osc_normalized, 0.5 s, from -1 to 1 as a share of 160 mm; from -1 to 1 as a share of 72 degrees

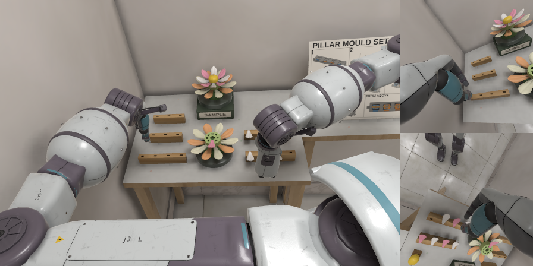R 499 129 118, 74 -22 -63, -54 38 -76, 5, tips 21 40 153, 24 77 155, 9 54 93. L 683 480 170, 0 0 -100, -100 0 0, 5, tips 21 -40 153, 24 -76 155, 8 -55 93. Base. Camera -100 410 928, 68 -10 -72, -25 -96 -11

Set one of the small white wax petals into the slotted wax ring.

[-0.048, -0.251, -0.239, -0.008, -0.016, 0.004, 0.91, 0.000, 0.000, 0.000, 0.000, 0.000, 0.000, 0.000, 0.000, 0.000, 0.000, 0.000, 0.000, 0.000, 0.000, 0.000, 0.92, 0.000, 0.000, 0.000, 0.000, 0.000, 0.000, 0.000, 0.000, 0.000, 0.000, 0.000, 0.000]
